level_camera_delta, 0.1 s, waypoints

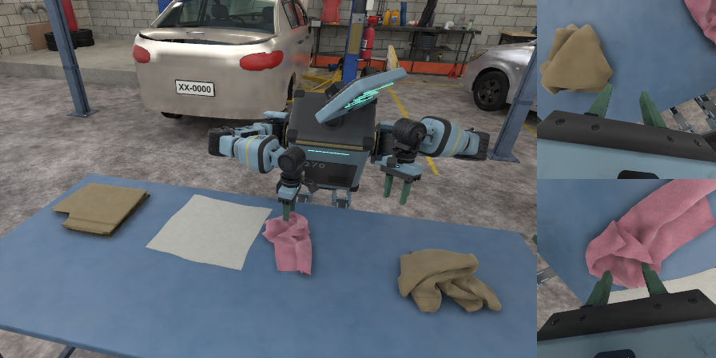R 86 678 916, 1 100 1, -36 2 -93, 52. L 406 560 845, -3 99 -16, -55 11 83, 48. Base. Camera 1588, 1 51 86, 100 -2 0

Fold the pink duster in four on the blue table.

R485501455499491501500 L500500500499498501500 B500501500
